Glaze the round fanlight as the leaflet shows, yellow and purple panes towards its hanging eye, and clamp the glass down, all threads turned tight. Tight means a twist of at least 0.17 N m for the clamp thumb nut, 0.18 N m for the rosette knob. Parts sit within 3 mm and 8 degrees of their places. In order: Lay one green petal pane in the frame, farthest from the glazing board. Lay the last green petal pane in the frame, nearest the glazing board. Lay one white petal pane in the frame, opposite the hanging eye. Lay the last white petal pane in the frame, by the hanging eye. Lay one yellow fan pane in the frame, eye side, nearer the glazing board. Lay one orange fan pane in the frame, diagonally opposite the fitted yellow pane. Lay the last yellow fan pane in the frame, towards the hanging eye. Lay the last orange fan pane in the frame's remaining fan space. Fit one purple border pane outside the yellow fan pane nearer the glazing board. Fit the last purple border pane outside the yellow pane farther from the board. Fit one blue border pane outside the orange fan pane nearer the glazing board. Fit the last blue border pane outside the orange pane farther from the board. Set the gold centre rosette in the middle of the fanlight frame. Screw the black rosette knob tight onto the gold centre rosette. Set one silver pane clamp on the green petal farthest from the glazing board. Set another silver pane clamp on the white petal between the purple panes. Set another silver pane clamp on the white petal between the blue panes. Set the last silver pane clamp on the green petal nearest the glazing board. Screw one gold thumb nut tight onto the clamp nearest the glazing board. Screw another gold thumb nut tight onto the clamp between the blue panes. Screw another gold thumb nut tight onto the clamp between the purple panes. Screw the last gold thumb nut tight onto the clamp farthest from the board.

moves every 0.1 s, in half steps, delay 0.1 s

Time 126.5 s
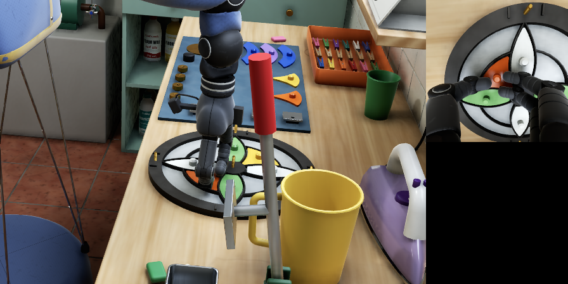C527 R513667537500600500521500598017t500478659i515520661m485515658e421548493

hold
hold
Rm500501501
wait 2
R497488503
R497476503m500502501
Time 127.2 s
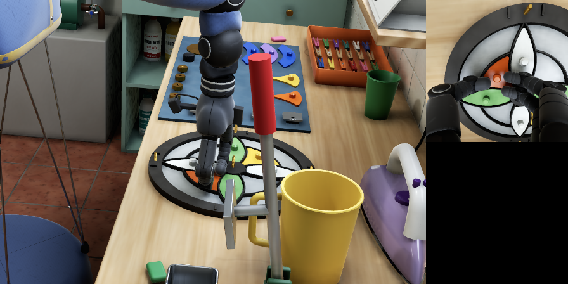C527 R513667537500600500521500598020t500478659i515521660m485520660e421548493

R501458506m500501500e497482503
R505446515500498500500e503476507
R516448541500496500500e525474517
R527462569500492500500e546476525
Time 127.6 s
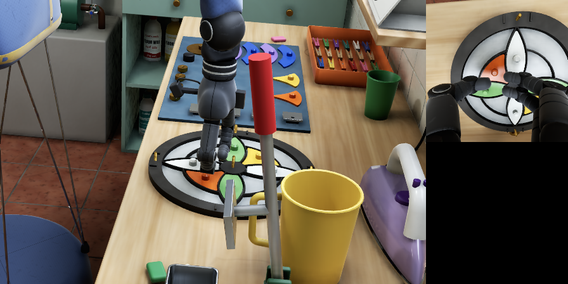C527 R514658539500600500520500598021t500478659i515521660m485521660e420545493

R540476598498490501500e575476539
R546484615500488500500i500499500e588480550
R549488623500486500500e594482557
R549488623500486500500e593486559
